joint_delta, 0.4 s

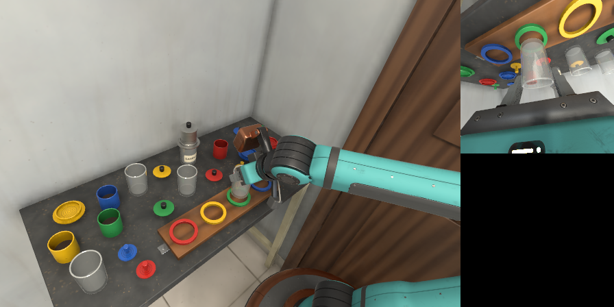R joints -33 -33 133 -28 48 47, 426 146 117, 64 0 -77, 0 100 0, 57. Camera 32 492 613, 62 -46 -63, -51 -85 12

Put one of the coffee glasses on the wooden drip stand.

R500504520489478517490
